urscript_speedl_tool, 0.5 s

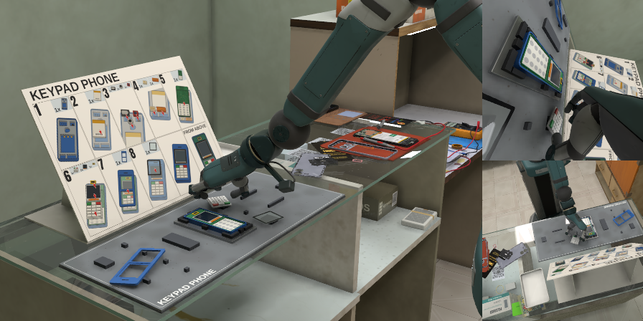R -48 510 1220, -11 80 59, -99 -2 -17, 28, tips 16 17 107, 16 77 107, 6 43 74. Camera 534, 0 33 94, 100 1 0

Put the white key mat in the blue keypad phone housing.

speedl(in_tool([0.010, 0.000, 0.016, 0.00, 0.00, 0.00]), a=5)
rq_move(181)
set_thumb([0.000, 0.000, 0.000])
set_index([0.000, 0.000, 0.000])
set_middle([0.000, 0.000, 0.000])
